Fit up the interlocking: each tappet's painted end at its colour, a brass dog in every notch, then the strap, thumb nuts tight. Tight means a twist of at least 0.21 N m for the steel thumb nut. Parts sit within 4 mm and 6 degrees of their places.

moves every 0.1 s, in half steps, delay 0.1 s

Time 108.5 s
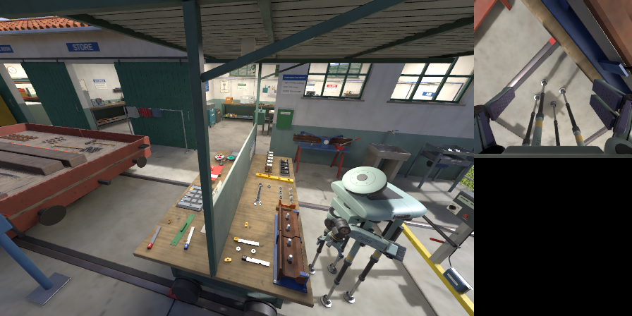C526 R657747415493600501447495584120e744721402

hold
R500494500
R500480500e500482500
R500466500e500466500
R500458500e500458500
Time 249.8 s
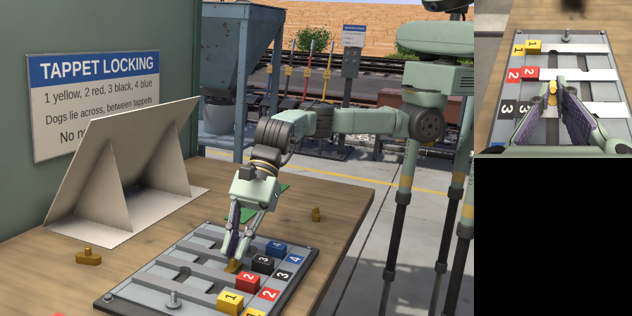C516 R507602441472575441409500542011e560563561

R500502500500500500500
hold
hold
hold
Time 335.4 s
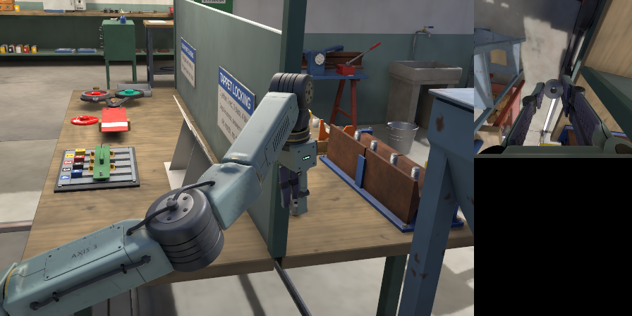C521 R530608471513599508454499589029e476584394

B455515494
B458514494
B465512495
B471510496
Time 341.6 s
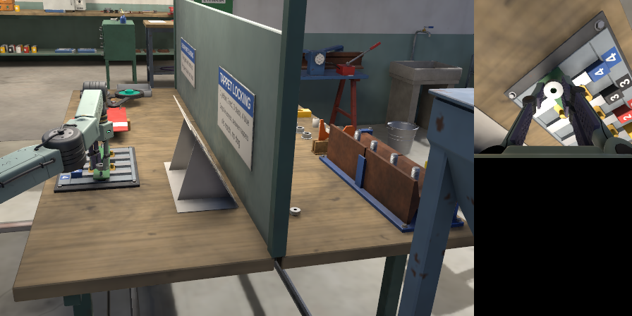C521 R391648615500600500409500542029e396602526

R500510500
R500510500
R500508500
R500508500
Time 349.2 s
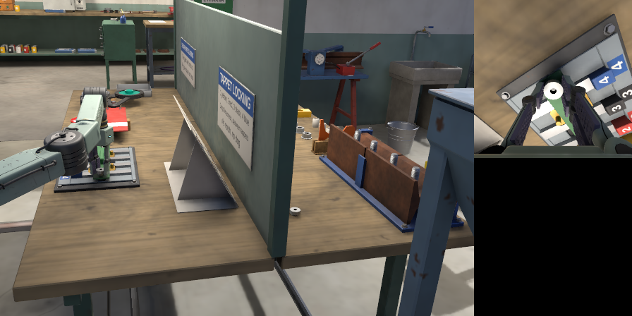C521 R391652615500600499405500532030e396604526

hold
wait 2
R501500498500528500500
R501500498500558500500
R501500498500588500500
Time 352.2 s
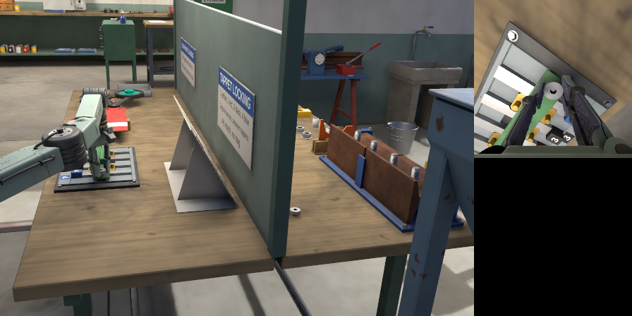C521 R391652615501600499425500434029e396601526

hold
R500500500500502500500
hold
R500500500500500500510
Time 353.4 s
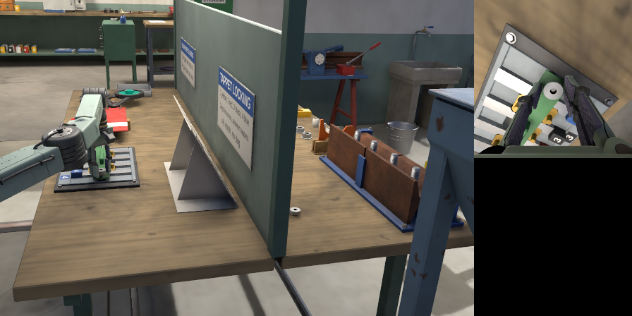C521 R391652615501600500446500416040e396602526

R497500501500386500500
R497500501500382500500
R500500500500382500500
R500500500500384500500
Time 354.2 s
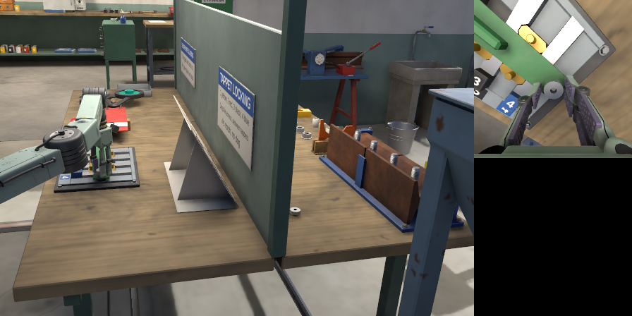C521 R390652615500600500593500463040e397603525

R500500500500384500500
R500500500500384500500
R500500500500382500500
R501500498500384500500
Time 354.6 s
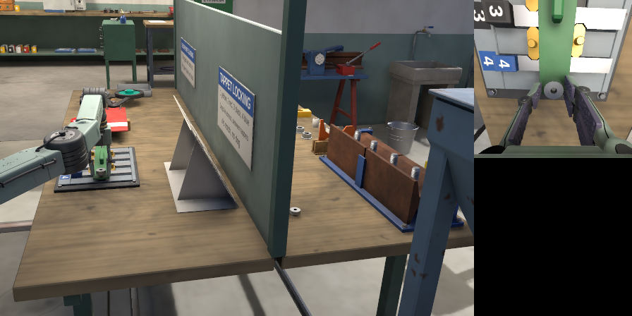C521 R390652615499600500588500548040e397603526

R501500498500384500500
R501500498500384500500
R500500500500384500500
R500500500501384498500
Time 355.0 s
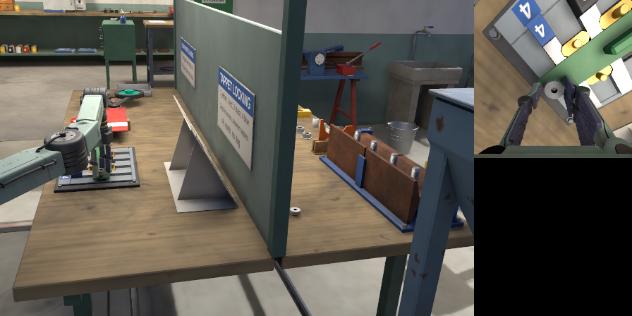C521 R390652615499600500519501598040e397604526

R502500501502384501500
R502500501500382500500
R502500501500382500500
R499500502500386500500
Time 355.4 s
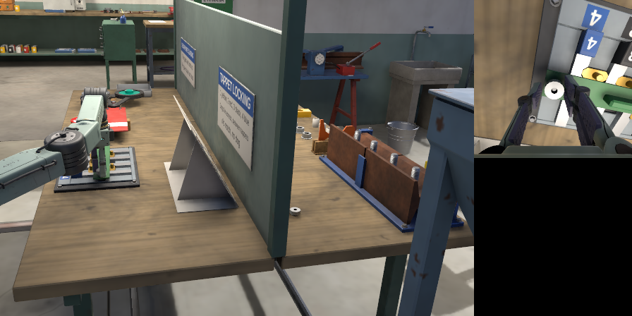C521 R391652615499600499435500576040e397604526

R500500500500406500500
R500500500501428498486
R500500500501462498500
R500500500500488500500
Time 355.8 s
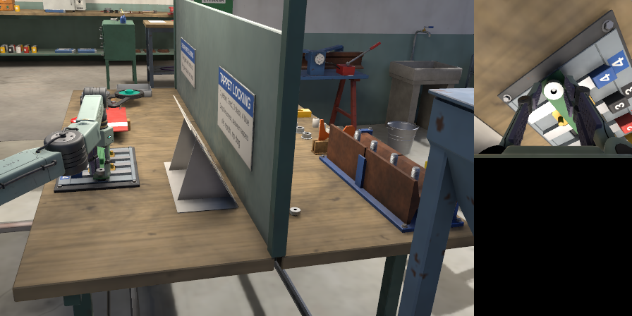C521 R391652615500600500405500533035e397604526

hold
hold
hold
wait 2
R503500499500526500500
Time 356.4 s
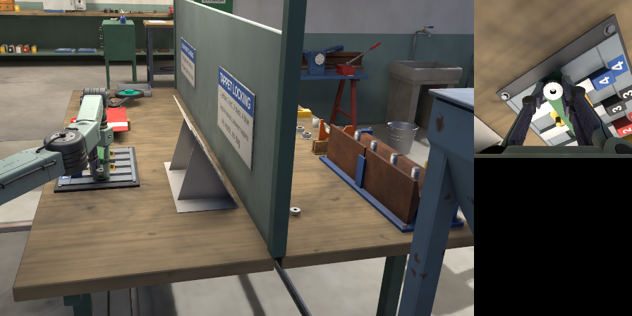C521 R391652615500600499405500532029e396604526

R503500499500558500500
R503500499500588500500e501506503
R503500499500606500500
R501500498500616500500
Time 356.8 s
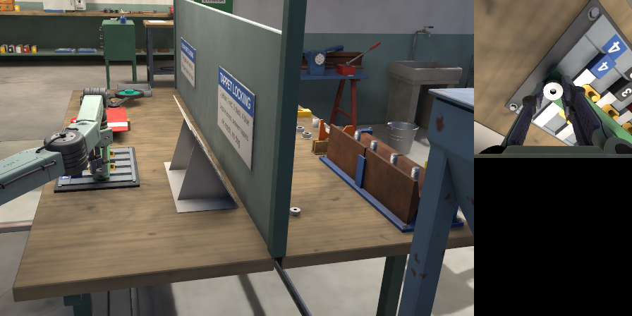C521 R390652615499600500431500572029e397605526

R501500498500620500500
R503500499500620500500
R503500499499618502500
R501500498499618502500
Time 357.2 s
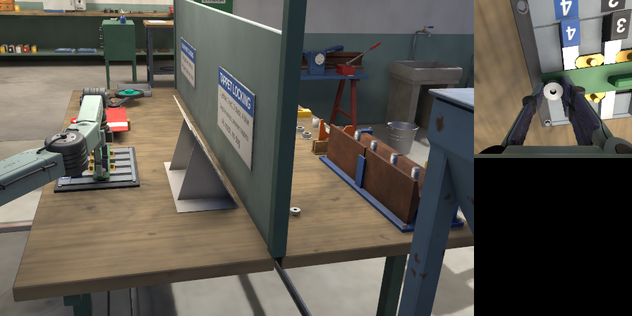C521 R390652615499600500513500599029e397605526

R501500498500618500500
R502500496498620499500
R502500496497618501500
R502500496499618502500
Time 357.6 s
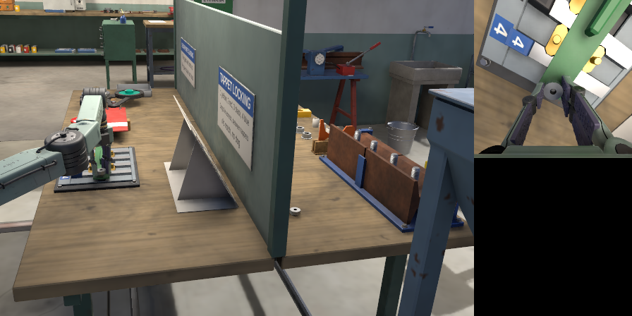C521 R390652615500600501584500554029e397604525

R499500497499620502500
R499500497497620501500
R499500497497618501500
R499500497499620502500
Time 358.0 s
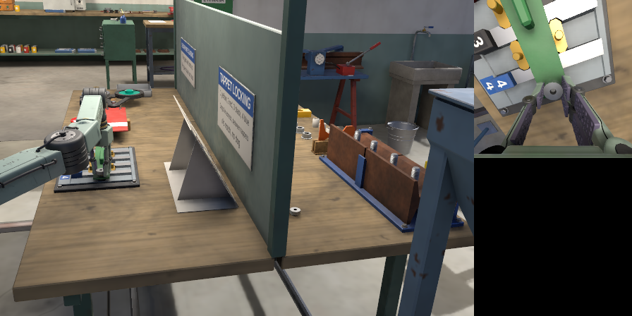C521 R391653616500600501595500469029e397603525

R499500497499620502500
R499500497499618502500
R498500499499618502500e497502501
R498500499499618502500
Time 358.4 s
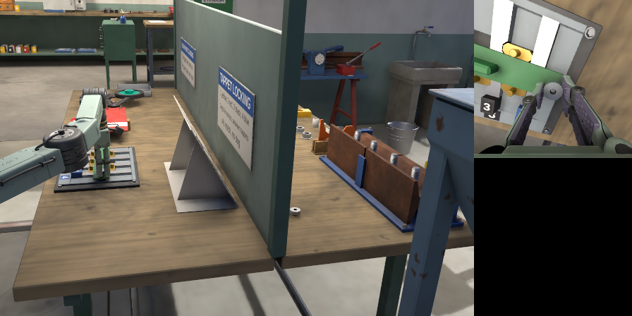C521 R391653615501600501535500406029e397602526

R498500499499618502500
R498500499500616500500
R500500500500614500500
R500500500500592500500
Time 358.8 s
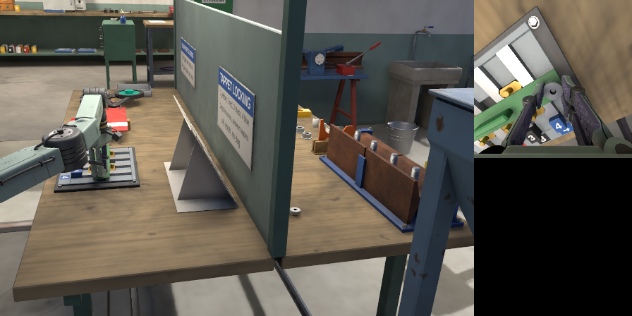C521 R391653615501600500450500413029e396602526

R500500500500572500500
R499500502502542501500
hold
hold
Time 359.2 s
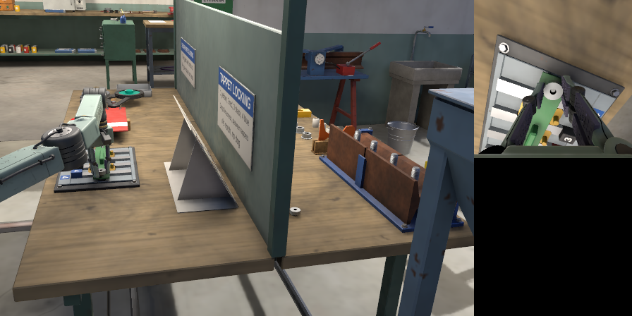C521 R391653615501600499418500443029e396601526

hold
R499500502500498500511
hold
hold
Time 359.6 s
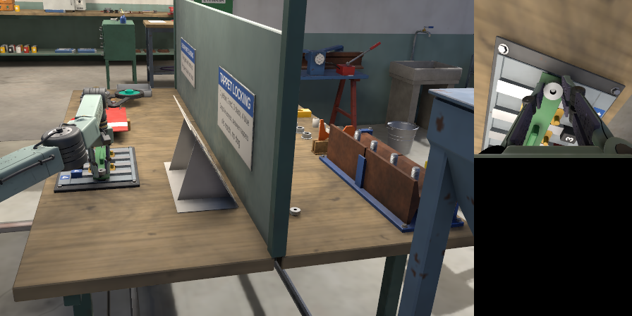C521 R391653615500600499418500443034e396601526

hold
hold
hold
R500500500500486500500
R500500500500460500500
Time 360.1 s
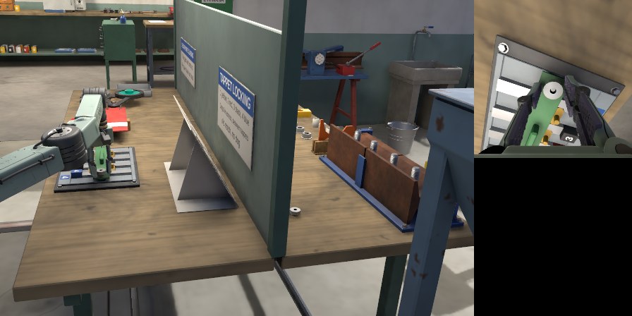C521 R391653615500600499419500442040e396601526

R500500500500430500500
R500500500500404500500
R500500500500388500500
R500500500500384500500
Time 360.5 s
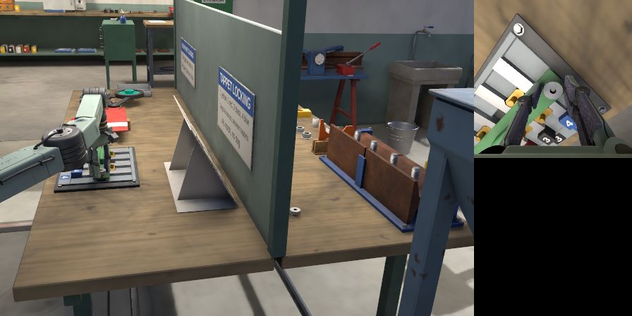C521 R391653615500600500465500406040e396602526

R500500500500384500500
R498500499500382500500
R498500499500384500500
R500500500501382498500
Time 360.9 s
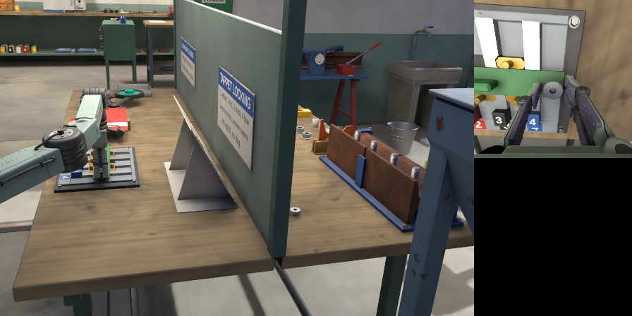C521 R390653615500600500549500413040e396602526

R500500500500380500500
R500500500500384500500
R500500500500382500500
R501500498500382500500
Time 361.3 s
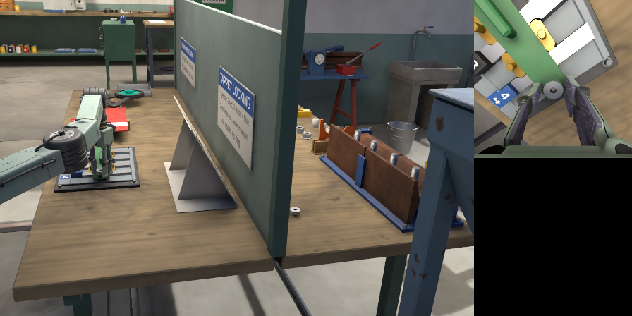C521 R390653615500600500599500483040e397603525

R498500499500382500500
R500500500500384500500
R500500500500382500500
R501500498500380500500
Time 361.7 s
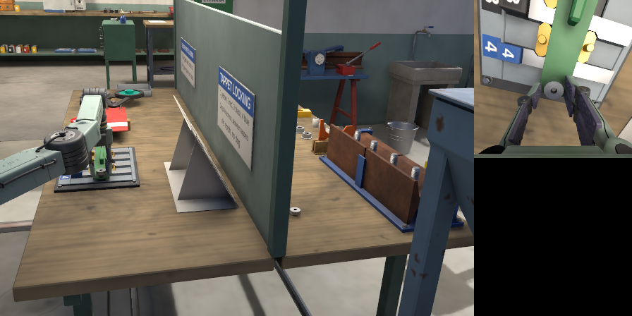C521 R390653615500600500576500565040e397604525

R501500498500382500500
R503500499500384500500
R502500501500384500500
R500500500501382498500
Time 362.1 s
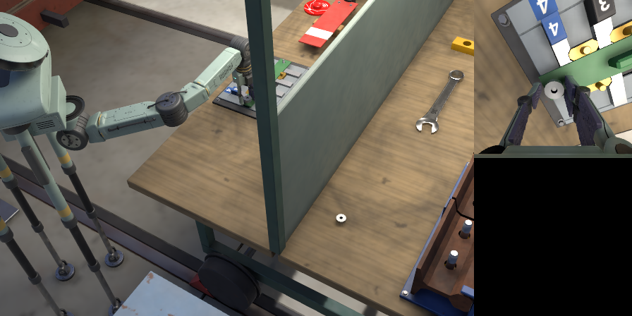C546 R475862675499600500572500570040e413813611

R500500500499382498500
R502500499500382500500
R503500501500396500500
R501500502500416500500
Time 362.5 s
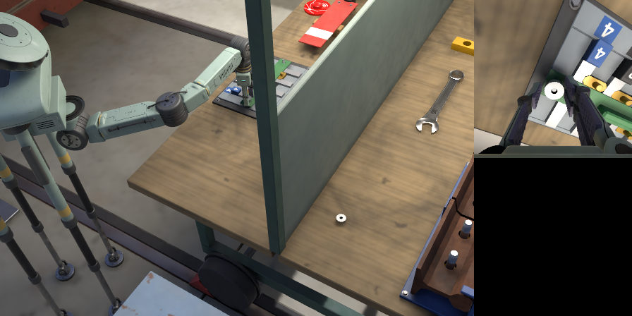C546 R475862675499600500492500600040e413813611

R500500500500446500486
R500500500500474500500
hold
hold
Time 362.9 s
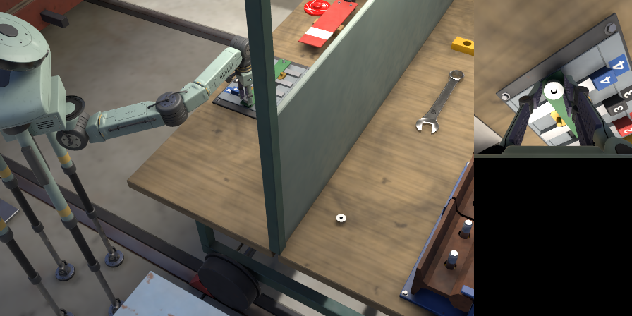C546 R475862676499600500459500591031e413813611

hold
hold
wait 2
R499500498500528500500
R499500498500558500500
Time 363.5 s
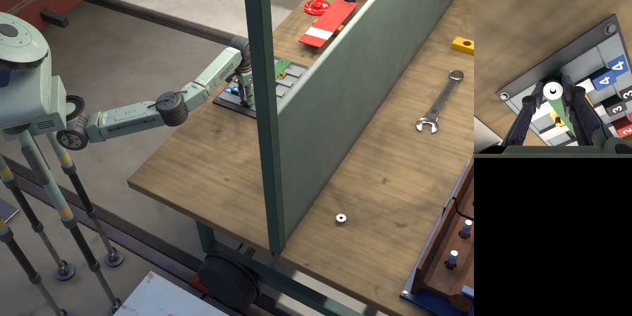C546 R475862676499600500462500592030e413813611

R499500498500586500500e501504497
R499500498500608500500
R499500498500618500500
R499500498501618502500
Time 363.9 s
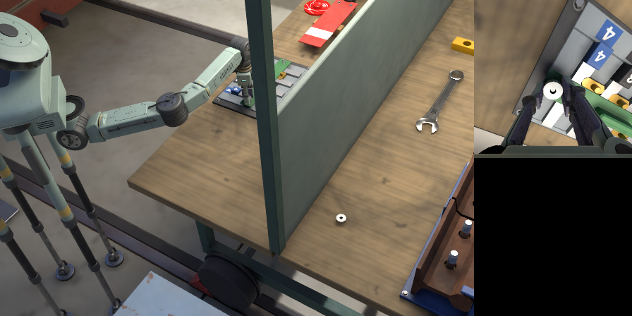C546 R475862676500600500529500596030e413814611

R499500498501618502500
R497500499500618500500
R497500499498618501500
R497500499501620502500
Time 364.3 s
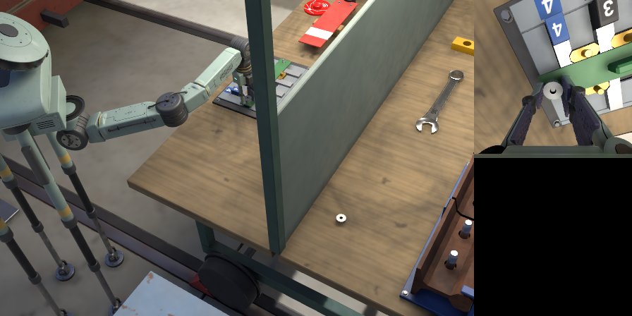C546 R475862676500600501592499539030e413813610

R497500499501618502500
R497500499501618502500
R498500501499618503500
R498500501499618503500e500506506
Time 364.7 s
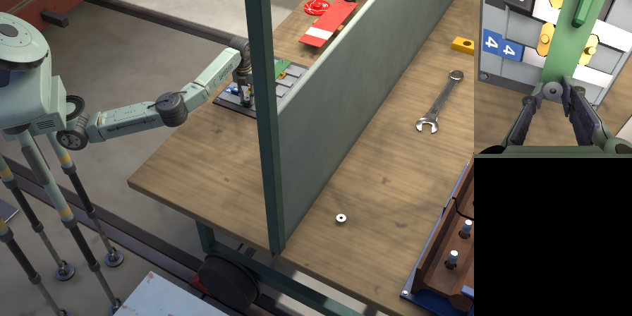C546 R475862676501600501588500453030e413812610

R498500501501618502500
R498500501500620500500
R498500501500618500500
R500500500501620502500
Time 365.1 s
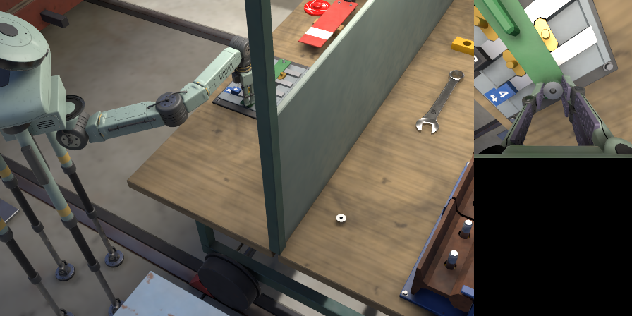C546 R475862676501600500519500402030e413813610

R500500500503616501500
R500500500500616500500
R500500500500618500500
R500498500500618500500
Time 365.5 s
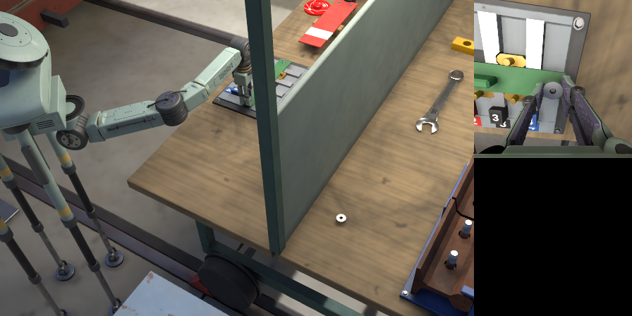C546 R475862676500600499436500423029e413812611

R500498500500616500500
R502498499500614500500
R502498499500594500500
R502498499500570500500
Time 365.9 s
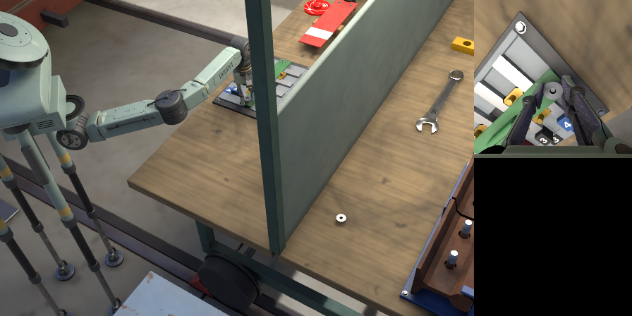C546 R475862676500600499400500498029e413811611

R502498499500540500500
hold
hold
hold
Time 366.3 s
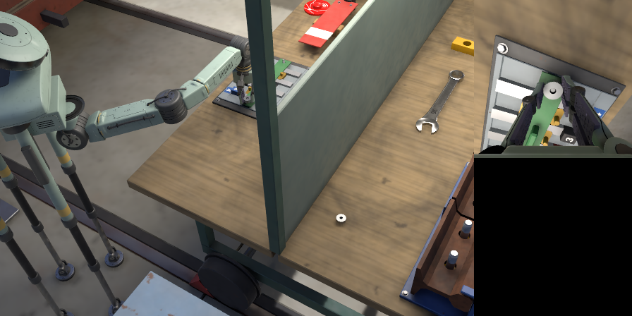C546 R475862676500600499403500522029e413811612

R502498499502500499510
hold
hold
R500500500500498500500
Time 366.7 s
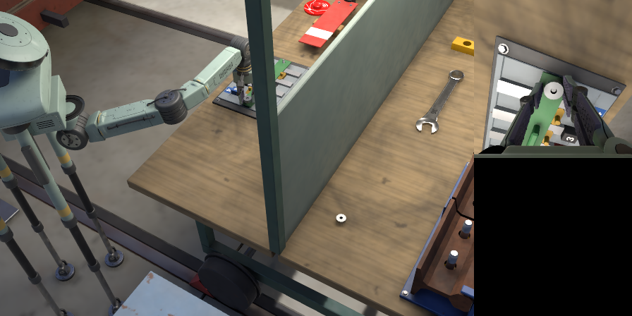C546 R476862675500600500403500523040e413811611

hold
hold
R500500500500486500500
R498500501500460500500
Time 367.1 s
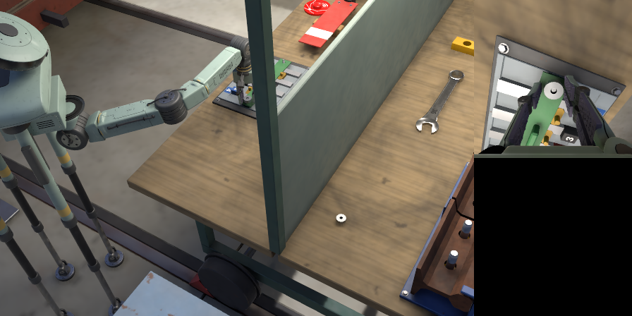C546 R476862675500600500402500518040e413811611

R498500501500432500500
R500500500500406500500
R500500500500390500500
R501502502499386498500
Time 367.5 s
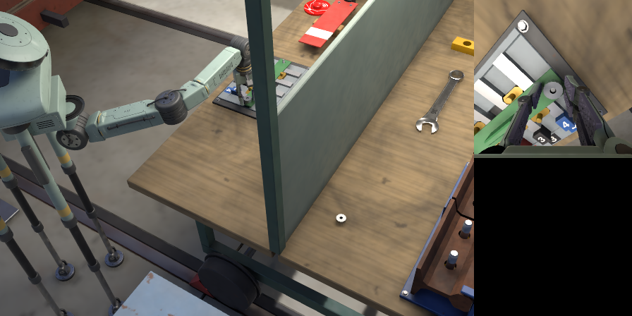C546 R475862676500600500411500455040e413811611

R500502500499384498500
R500500500500386500500
R500500500500386500500
R498500501500388500500
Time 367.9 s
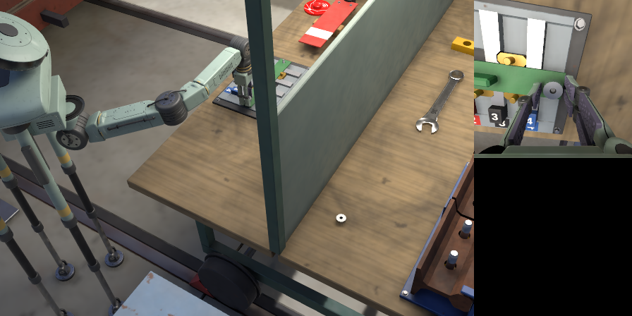C546 R475862676501600500476500403040e413812610

R498500501500386500500
R500500500500388500500
R500500500499386498500
R498500501499386498500
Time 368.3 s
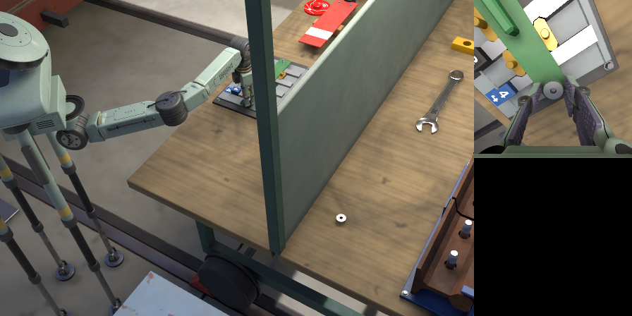C546 R475862676501600500558500419040e413812610

R499498498500386500500
R499500498500388500500
R500500500500400500500
R500500500500418500500
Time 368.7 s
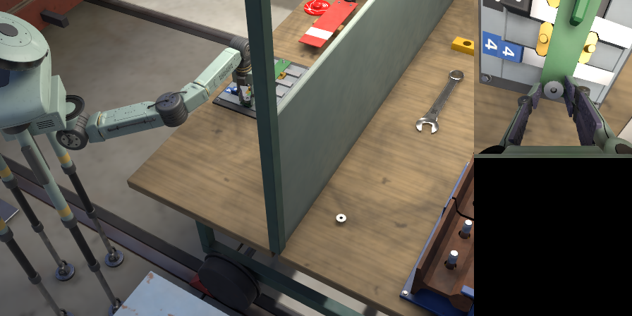C546 R475862676500600501599500487040e413813610

R500500500500446500486
R500500500500476500500
R500500500
hold
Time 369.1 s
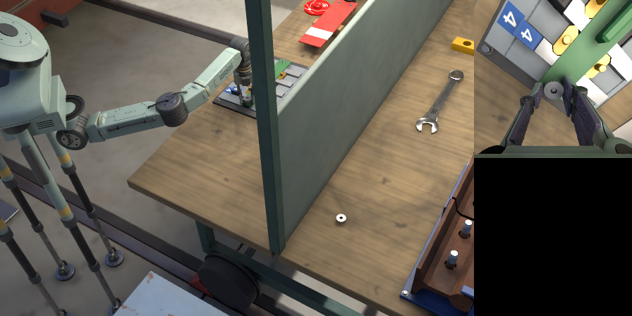C546 R475862676500600501599500512030e413813610

hold
hold
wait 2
R499500498500526500500
R500500500500556500500
